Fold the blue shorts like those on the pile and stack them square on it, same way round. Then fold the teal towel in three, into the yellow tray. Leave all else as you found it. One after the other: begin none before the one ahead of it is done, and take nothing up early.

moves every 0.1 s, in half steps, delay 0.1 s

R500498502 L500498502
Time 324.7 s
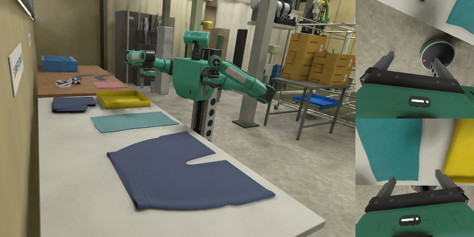C518 R457584636500600500437500578110e416541719 L555579593499600500437500578110e639565600

B501502501
B504506502
L502498502 B507512503
R502500500 B511519505
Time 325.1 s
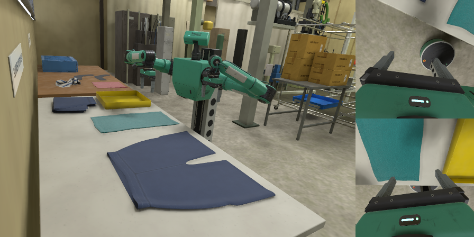C518 R457583633500600500436500577110e417541715 L556578590500600500437500577110e640565597

B514526508
B518531510
B521536511
B524541512
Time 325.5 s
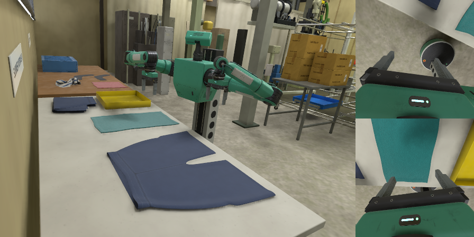C518 R463583615500600501434500575110e420541696 L563579576499600500434500575110e646565585

B526546514
B528550515
B530554516
B532557517
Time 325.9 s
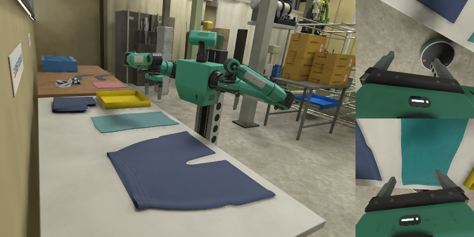C518 R473584588500600501431500572110e426541666 L575579552499600500431500572110e657565565

B533560518
B534562519
B535563519
B536563519
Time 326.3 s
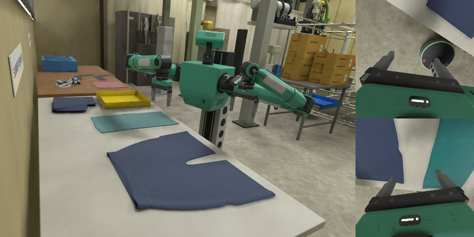C518 R488584554500600501427500568110e436541630 L591579524499600500427500569110e673565542

B535563519
B535562519
B534561518
B533559518
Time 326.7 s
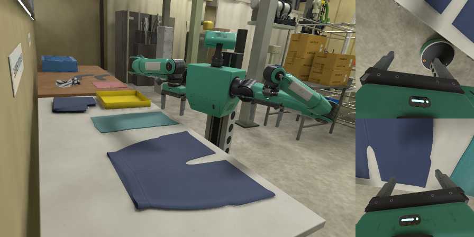C518 R504583520500600501423500564110e448541593 L609579496499600500423500564110e689565518

B531556517
B530553516
B528549514
B525545513
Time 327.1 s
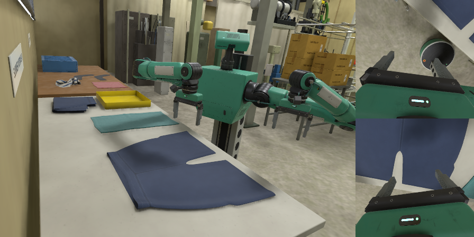C518 R519584492500600501420499560110e460541562 L625579473499600500420500561110e704565499

B522540512
B520535511
B517529509
B513523507
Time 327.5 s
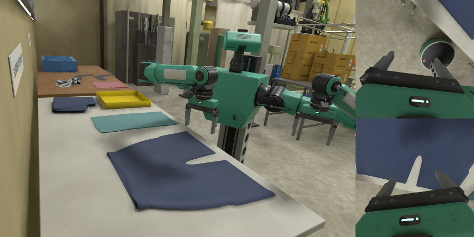C518 R531584473500600501418499558110e469541542 L637579458499600500418500558110e715565487

B510517505
B507511503
hold
hold
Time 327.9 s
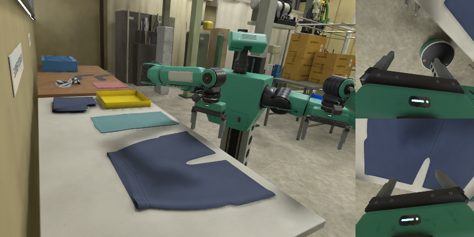C518 R534584467500600501418499557110e472541535 L641579453499600500418500557110e719565482

hold
hold
hold
R492498502
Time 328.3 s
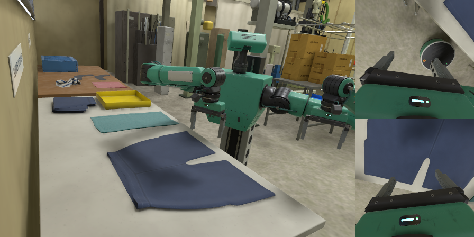C518 R534584467500600501418500557110e472541535 L641579453500600500418500557110e719565483

R482498507500502500497
R467498510500506500500
R457500510500508500496
R445500511500508500500
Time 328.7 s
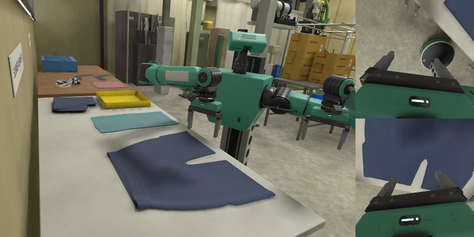C518 R528584468500600501420499560103e468541538 L641579453500600500418500557110e719565483

R435500513498508500496
R425502514498510500500
R419504516500512500496
R417506516500514500500
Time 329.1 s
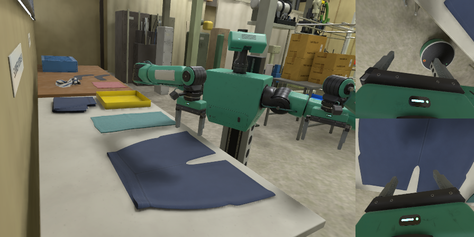C518 R512584471500600500425500566095e460543546 L641579453499600500418500557110e719565483

R417508516500514500495
R419510516500512500500
R421510516500512502496
R421512516500512502500
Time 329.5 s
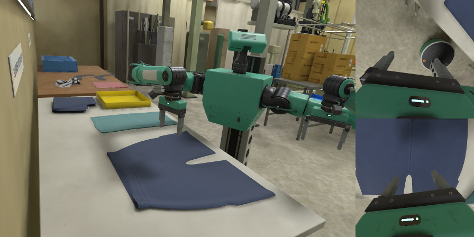C518 R495587474500600500431500573086e452545555 L641579453499600500418500557110e719565483

R423512516500512500496
R423514516500514500500
R423516516500514500493
R425518514498512500500e483504529
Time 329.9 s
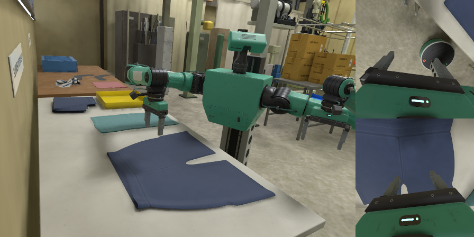C518 R478590477500600501439500579075e447548563 L641579453499600500418500557110e719565483

R425522514498510500493e482510531
R427528516500510502500e485516527
R429538517500508502493
R429546515500508500500
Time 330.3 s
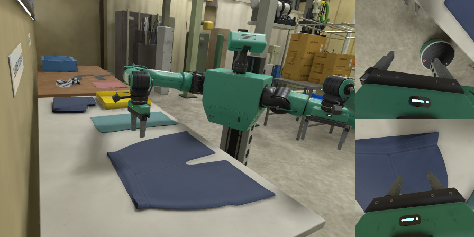C518 R462597479500600500445500583061e443551570 L641579453499600500418500557110e719565483

R429552515500510500494
R437554515500508500500
R445550513500506500497
R455542510500506500500
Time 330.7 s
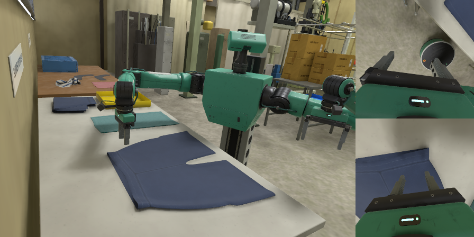C518 R448609482500600501450500586052e441556575 L641579453500600500418500557110e719565483

R466534508498506502500
R476526509
R484516507500502500500
R492506504
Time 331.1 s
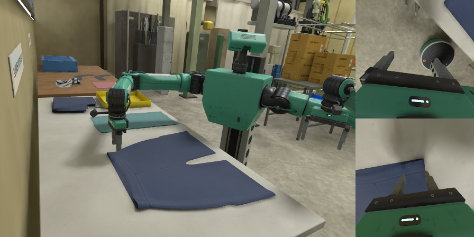C518 R442615483500600500453500588052e440559576 L641579453500600500418500557110e719565483

R498500502500500500497
R500498502500500500497
hold
hold
hold
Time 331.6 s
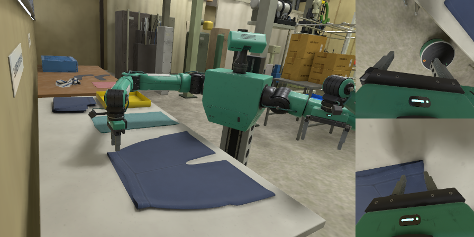C518 R442615483500600500453500588049e440559576 L641579453500600500418500557110e719565483

hold
hold
R500498504
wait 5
L498502502500500502500
L496504502502498504500
L494508500504496506500
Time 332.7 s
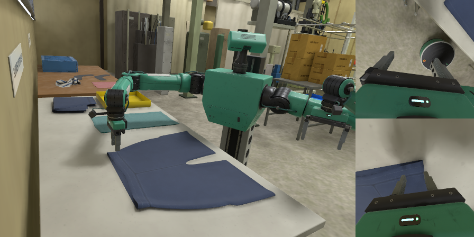C518 R442615484500600500453500588049e440559576 L640579453499600500418499557110e719566483

L492510500504496506500
L490512500504496508500e496516498
L488514497504496510500e498520500
L484518495504496510500e496520498
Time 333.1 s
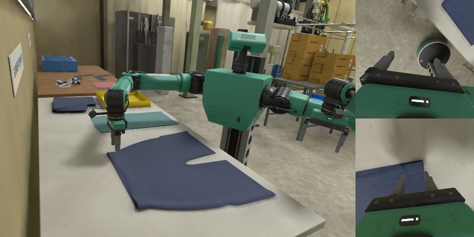C518 R442615484500600500453500588049e440559576 L639582452493600503416492554110e719570483

L480522497506496510500e494520496
R500498502 L476522497507494514500e494524498
L472522497507494516500e496526500
L468524496507496516500e492528496
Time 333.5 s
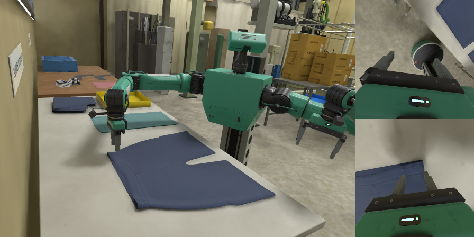C518 R442615483500600500453500588049e440559576 L634587451484598508416482550110e718575483

L462526496509496516500e488530491
L456526496511496517500e481532485
L450526498509496516500e481532485
L444526497509498518500e477532483
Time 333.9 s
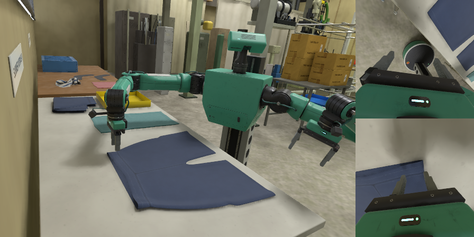C518 R442615483500600500453500588049e440559576 L625593449471595514417468546110e714583481

L438526499511498519500e473536481
L432524503511498519500e467536476
L426522504511500519500e463536474
L420520506509502518500e457532470
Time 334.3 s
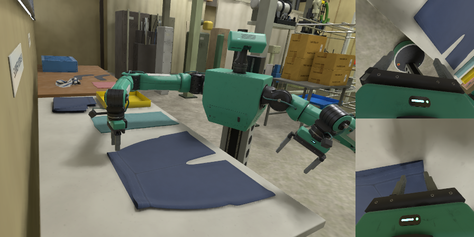C518 R442615483500600500453500588049e440559576 L611599449459589521422454542110e708590476

L413516510509504516500e450528463
L409514514509504514500e446526461
L405510517509504514500e444522461
L401506527509506512500e438522459
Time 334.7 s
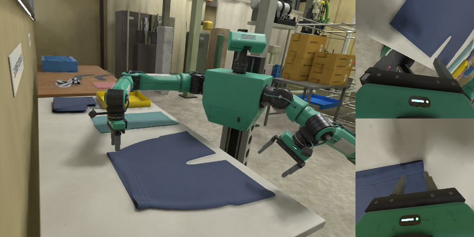C518 R442615483500600500453500588049e440559576 L592603450450582529429442540110e697595468

L396502537509508510500e424518454
L387496553512512509500e408518449
L380488572512516505500e388518446
L379478590508518500500e372514448
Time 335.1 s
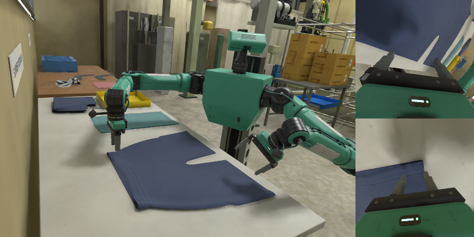C518 R442615484500600501453500588049e440559576 L569603459447575540436434540110e677599457

L389470603506520496500e364504453
L401468609502522494500e362496461
L412468612498522492500e359488469
R502498502 L424468614496522490500e363474475
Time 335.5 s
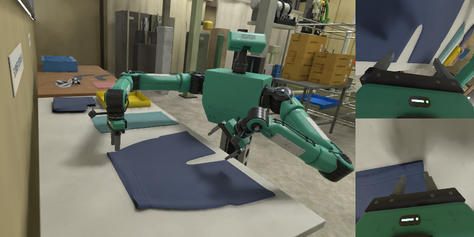C518 R442615484500600500453500588049e440559577 L545598481457576550440435547110e648598448

L436470615493522490500e367464483
L448474614489520489500e372456492
L459478610485518487500e378450498
L469484603483518487500e384444506
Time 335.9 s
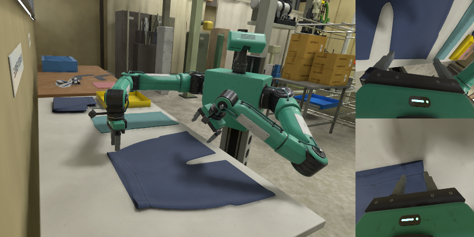C518 R442615484500600500453500588049e440559577 L532592505472582550443444561110e619588446

L477490597481516487500e393444513
L485494591479514489500e401440519
L492498584479512489500e409438524
L496502574476512491500e417440528
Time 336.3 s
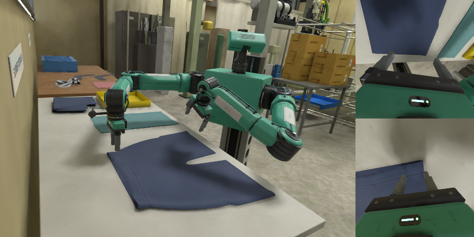C518 R442615484500600500453500588049e440559577 L527591526486591538446461574110e597574450

L501506566476510491500e422444534
L503510558476508493500e432448535
L506512550478506495500e444450531
L508512542480506495500e450458532
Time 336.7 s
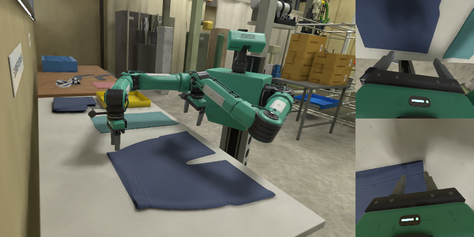C518 R442615484500600500453500588049e440559577 L526593540495597522449479584110e582562457

L508510534480506495500e456458532
L509510528482504497500e465464528
L509510524484502497500e471472525
L507508518488502497500e477480521
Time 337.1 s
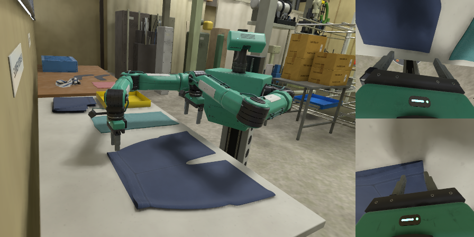C518 R442615484500600500453500588049e440559576 L527596547499600508452492587110e573554464

L505506512490502500500e483482517
L506506510492502500500e490486509
L506502506
L504500504498500500500
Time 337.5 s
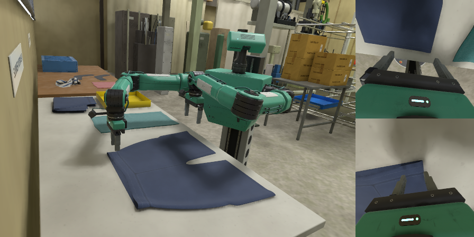C518 R442615484500600500453500588049e440559576 L528598550500600501453499588110e570550467

hold
hold
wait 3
L506496500
hold
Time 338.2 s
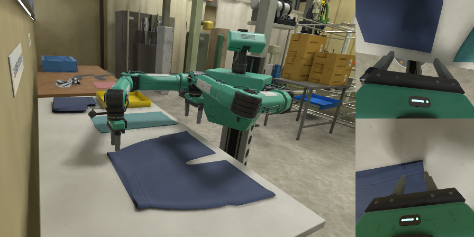C518 R442615484500600500453500588049e440559576 L528598550500600500453500588110e570550467

hold
hold
L500502504
R502500502 L498506506500500500492
R502502502 L496508508
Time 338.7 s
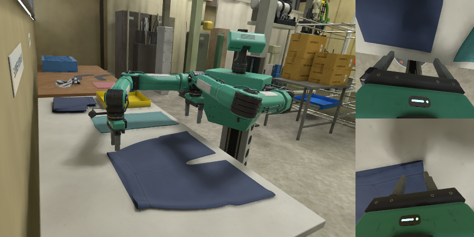C518 R442615484500600500453500588049e440559577 L528598550500600500453500588102e569550468

R504504500 L496512510500500500492
R504504500 L493518512
R504506500 L489522513500500500488
R502508500 L487526517
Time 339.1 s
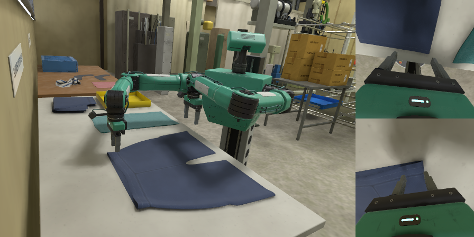C518 R442616484500600500453500588049e440560577 L526602553500600500453500588082e566552470

R502510500 L489530517500500502488
R502510500 L489532515
R504510500 L491534516500500500488
R504510500 L493536514
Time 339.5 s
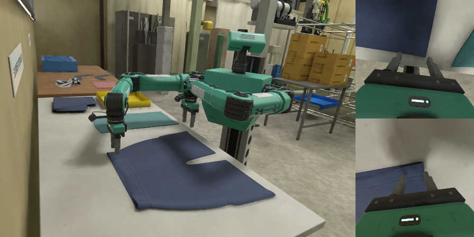C518 R442619484500600500453500588049e440561576 L523609556500600500453500588058e563556473

R502510500 L493536512500500500492
R502510500 L496534508
R502510500 L498534506
R504508500 L502532506
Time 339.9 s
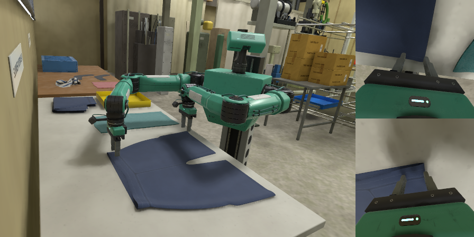C518 R442622484500600500453500588049e440562576 L521617558501600500453500588050e561560475

R504506500 L502528504
R502504500 L502522502
R502504500 L502518502
L502512502
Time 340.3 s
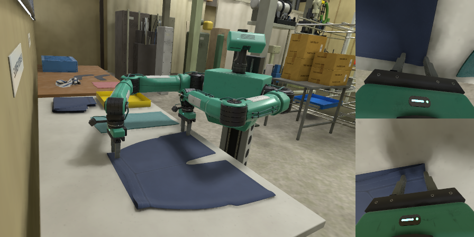C518 R442624483500600500453500588049e440563576 L521623558501600500453500588050e561564475

R502500502 L502508500
L502504500
hold
hold
hold
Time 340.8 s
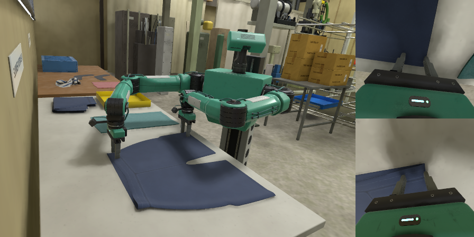C518 R442624484500600500453500588049e440563576 L521624558501600500453501588050e561564476

R504498500
R504498498
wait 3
R502500500
R502502500
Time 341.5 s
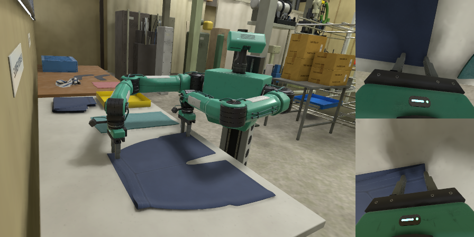C518 R442624483500600500453500588049e441564576 L521624558501600500453501588050e561564476

hold
hold
R504500498500500500495 L502504498500500502494
R504500496500500500490 L504504496500500502490
R506500494 L504504496
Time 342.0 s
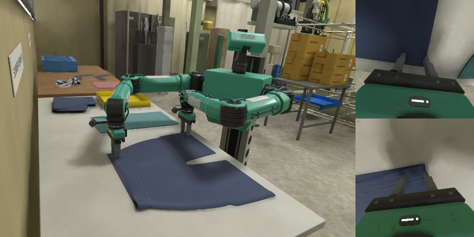C518 R442624483500600500453500588039e441564575 L521624558500600499453501588040e561564475

R504500496500500502492 L506504494502500500490
R504500496 L506504494
R504500496500500500494 L506504494502500500495
R504500494 L506504494
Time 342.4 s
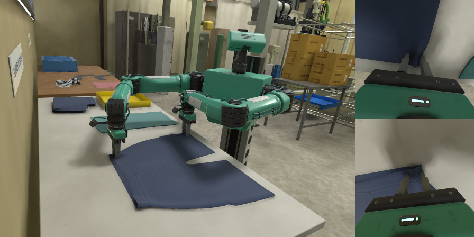C518 R443624482500600500453500588025e441564575 L522624557500600500453500588025e562564474

R504500494500500500493 L506504494500500500494
R506500494 L506504494
R504500496500500500494 L506504496500500500493
R504500494 L506504494
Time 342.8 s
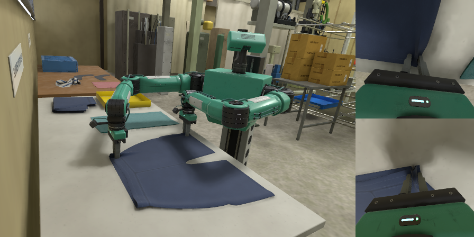C518 R444624481500600500453500588012e442564573 L522624556500600500452500588013e563564473

R504500494500500502496 L506504494500500500495
R506500494 L506504494
R504500496500500500497 L506504494
L506504496
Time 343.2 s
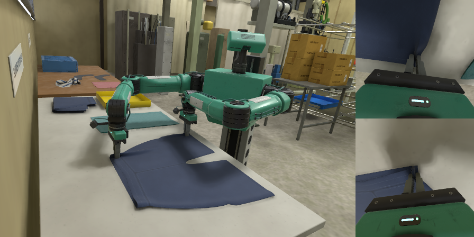C518 R444624480500600500453500588005e442564572 L523624555499600500453500588008e564564472

R502502498
hold
hold
R502498500 L502498500500500500500
hold
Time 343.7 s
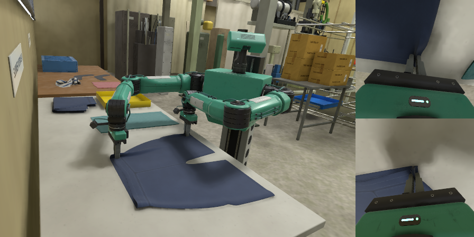C518 R444624480500600500453500588005e442564572 L523623555499600500453500588007e564564472

hold
hold
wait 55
R502496500 L504496498
R502494500 L504490498
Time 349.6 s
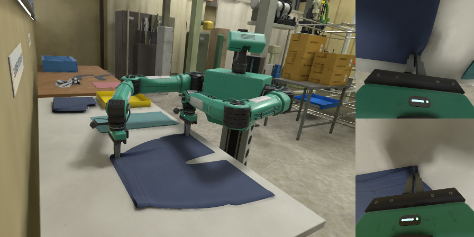C518 R444624480500600500453500588005e442564572 L523623555499600500453500588007e564563472

R502490498 L506482496
R504486498 L508476492
R504482498 L508470490
R504480498 L509464488
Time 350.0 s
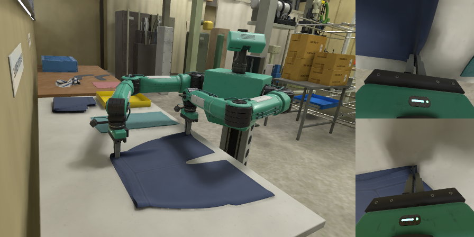C518 R445622479500600500453500588005e442563572 L524619553499600500453500588007e565561471

R504478496 L511458485
R504476494 L513454481
R504474494500500502500 L515452479502500498500
R506472494 L513452479
